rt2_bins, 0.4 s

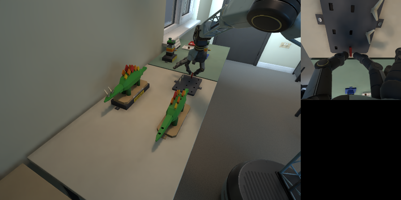R 623 -504 59, 1 -19 -98, 94 -35 8, 12, tips 0 -19 176, 30 124 157, 0 17 178, -30 122 159. Base. Camera 808 509 569, 8 -79 -61, -99 -12 2

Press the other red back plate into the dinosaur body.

0 128 128 128 128 128 128 252 128 132 128 128 128 128 128 124 128 128 128 128 128 128 128
